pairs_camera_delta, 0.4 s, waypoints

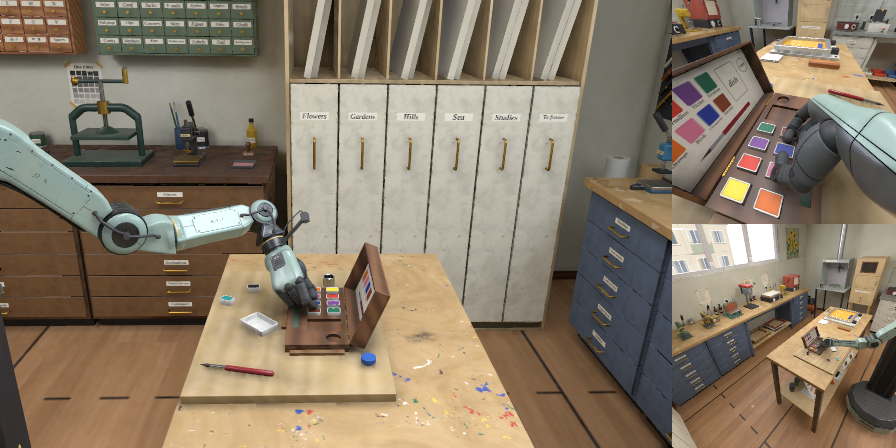R -51 198 1373, 53 78 32, 1 38 -93, 10, tips 22 35 128, 24 73 130, 8 54 76, -13 51 68. Base. Camera 713, 1 -94 -35

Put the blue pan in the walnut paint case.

position x=+2 y=-3 z=-2 grip=+5 thumb thumb_x=+0 thumb_y=-3 thumb_z=+0 index index_x=-1 index_y=+4 index_z=+0 middle middle_x=+0 middle_y=-1 middle_z=+1 ring ring_x=+0 ring_y=-1 ring_z=+1 | base forward=+0 left=+0 turn_left=+0.0
